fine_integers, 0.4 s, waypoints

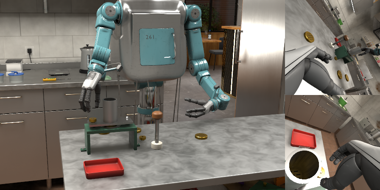R 468 -446 180, 3 1 -100, 67 -75 1, 51, tips 15 14 124, 21 80 126, 4 80 126. L 326 69 97, -37 -92 13, -87 39 31, 96, tips 15 12 123, 21 -106 124, 4 -106 125. Base. Camera 1802 -787 556, -90 37 -23, 38 92 1
46764,-44613,17994,29304,11191,470,5074,1464,1411,12434,2074,7972,12579,373,7998,12552,32597,6925,9692,10135,-10816,7097,9600,1514,1193,12311,2122,-10562,12426,407,-10615,12531,0,0,0

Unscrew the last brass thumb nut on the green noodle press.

47188,-44810,16793,29541,10721,115,5133,1475,1386,12433,2078,7965,12582,377,8004,12547,32574,6965,9691,10125,-10821,7096,9600,1513,1192,12311,2123,-10561,12426,407,-10614,12531,5,-2,1
